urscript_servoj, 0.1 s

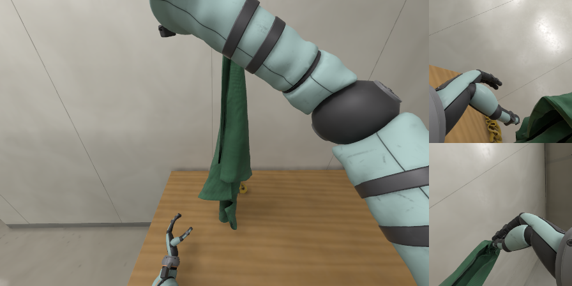R joints 117 24 -50 72 59 -139 110, 522 -41 857, 74 -41 -53, 47 -26 85, 0, tips 11 34 105, 18 42 105, 2 41 103. L joints -2 5 -22 75 14 48 70, 453 129 209, 65 -63 42, -70 -72 -1, 70, tips 13 2 105, 18 -80 105, 4 -81 105. Torso joints 423. Base. Head 0 28. Camera 86 1 784, 88 0 -47, 0 -100 0
servoj([2.0461, 0.4150, -0.8811, 1.2485, 1.0229, -2.4183, 1.9256]) # right
rq_move(255) # right
set_thumb([0.011, 0.034, 0.105]) # right
set_index([0.018, 0.042, 0.105]) # right
set_middle([0.002, 0.041, 0.103]) # right
servoj([-0.0281, 0.0856, -0.3833, 1.3047, 0.2479, 0.8433, 1.2155]) # left
rq_move(34) # left
set_thumb([0.013, 0.002, 0.105]) # left
set_index([0.018, -0.080, 0.105]) # left
set_middle([0.004, -0.081, 0.105]) # left
set_torso([0.423])
set_base([0.000, 0.000, 0.0000])
set_head([0.0013, 0.4878])

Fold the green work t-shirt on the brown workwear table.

servoj([2.0465, 0.4148, -0.8808, 1.2488, 1.0226, -2.4196, 1.9262]) # right
set_thumb([0.016, 0.065, 0.088]) # right
set_index([0.015, 0.021, 0.094]) # right
set_middle([0.004, 0.034, 0.100]) # right
servoj([0.0093, 0.0424, -0.3779, 1.2785, 0.2560, 0.8248, 1.1955]) # left
rq_move(35) # left
set_index([0.018, -0.081, 0.105]) # left
set_base([0.000, 0.000, 0.0001])
